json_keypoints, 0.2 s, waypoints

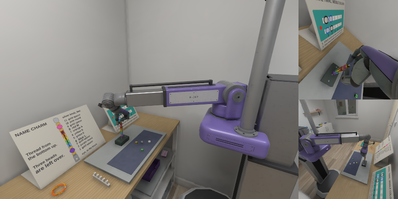R 634 232 961, 0 -1 -100, 6 -100 0, 9, tips 18 27 104, 18 67 105, 7 36 87, -8 32 78, -18 32 70. Camera 37 866 1398, 49 -82 -30, -86 -51 0
{"arm": {"points": [634.4, 233.1, 1081.1, 633.2, 247.1, 961.1, 635.1, 217.9, 961.2], "thumb": [17.5, 27.4, 103.9], "index": [17.7, 67.4, 105.4], "middle": [6.7, 35.8, 86.8], "ring": [-8.3, 31.7, 77.7], "little": [-18.4, 32.4, 69.9]}}

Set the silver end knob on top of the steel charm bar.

{"arm": {"points": [634.5, 233.0, 1081.2, 630.0, 246.9, 961.2, 639.3, 218.8, 961.3], "thumb": [17.4, 27.3, 104.1], "index": [17.7, 67.5, 105.3], "middle": [6.7, 36.0, 85.9], "ring": [-8.3, 31.4, 77.1], "little": [-17.9, 32.6, 69.8]}}
